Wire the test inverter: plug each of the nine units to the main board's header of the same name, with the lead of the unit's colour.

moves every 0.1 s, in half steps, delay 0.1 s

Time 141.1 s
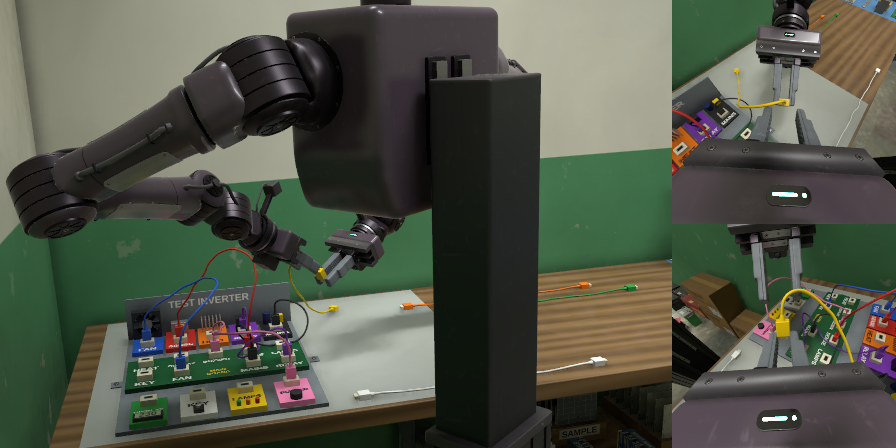C513 R487606589440543433426501567017e586520627 L483597584554560559574500433034e409538478

R500498497 L517516515
L514514512
hold
L500500497
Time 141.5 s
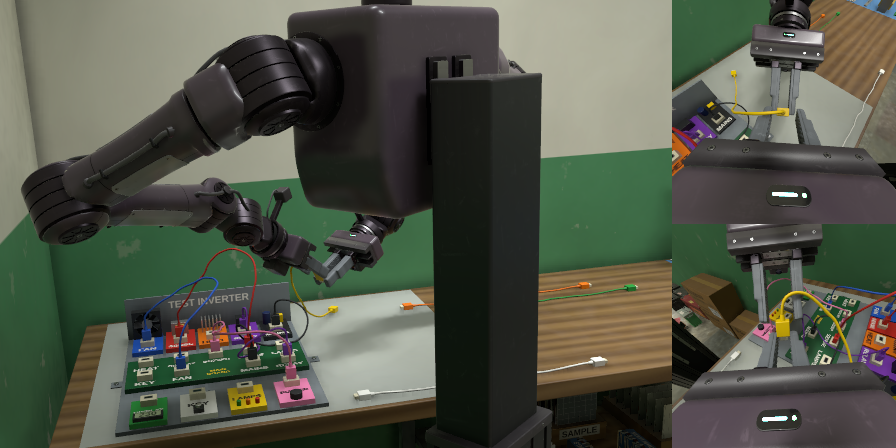C513 R487606589439542433426500567017e586521628 L486600587553560559574500433034e411542483

hold
hold
hold
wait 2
L502502503497502500500
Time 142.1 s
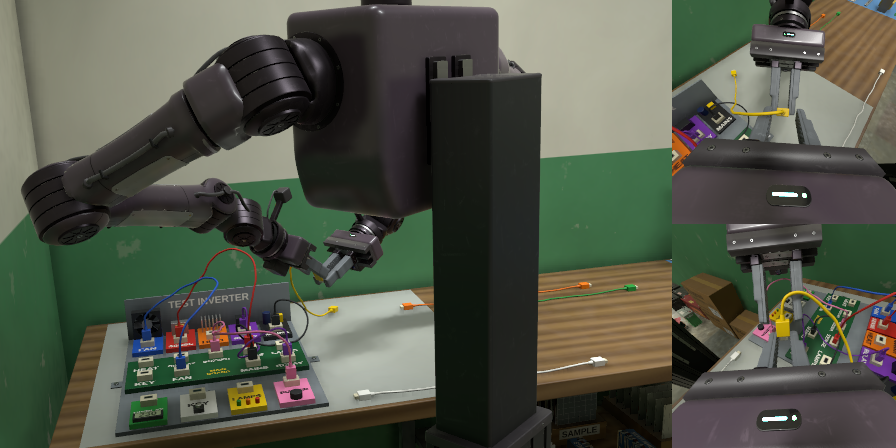C513 R487606589439543433426500567017e586521628 L486600587553560559574500433034e411542483

L505506506496504501466
L504504505
hold
hold
